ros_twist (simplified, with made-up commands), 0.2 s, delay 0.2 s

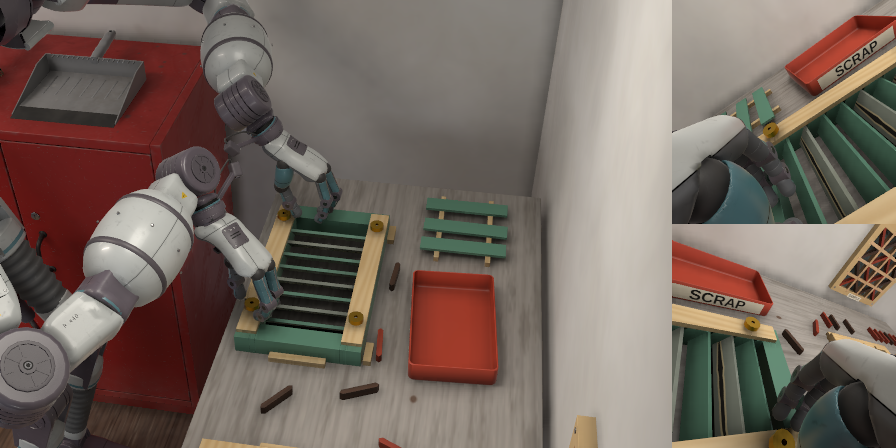R 559 -74 69, 0 0 -100, 85 -52 1, 43, tips 21 26 154, 34 89 155, 9 89 154. L 581 203 65, 1 0 -100, -100 -7 -1, 26, tips 27 -43 151, 34 -89 155, 9 -89 154. Base. Camera 986 -1156 1167, -19 76 -63, 97 24 -1

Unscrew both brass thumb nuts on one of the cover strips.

right_twist: {linear: {x: 0.000, y: 0.000, z: 0.000}, angular: {x: 0.00, y: 0.00, z: 0.00}}
right_gripper: {position: 0.042}
right_thumb: {thumb_x: 0.000, thumb_y: 0.000, thumb_z: 0.000}
right_index: {index_x: 0.000, index_y: 0.000, index_z: 0.000}
right_middle: {middle_x: 0.000, middle_y: 0.000, middle_z: 0.000}
left_twist: {linear: {x: -0.038, y: -0.039, z: 0.002}, angular: {x: 0.00, y: 0.00, z: 0.00}}
left_gripper: {position: 0.045}
left_thumb: {thumb_x: -0.008, thumb_y: 0.037, thumb_z: 0.004}
left_index: {index_x: 0.000, index_y: 0.000, index_z: 0.000}
left_middle: {middle_x: 0.000, middle_y: 0.000, middle_z: 0.000}
cmd_vel: {linear: {x: 0.000, y: 0.000}, angular: {z: 0.00}}
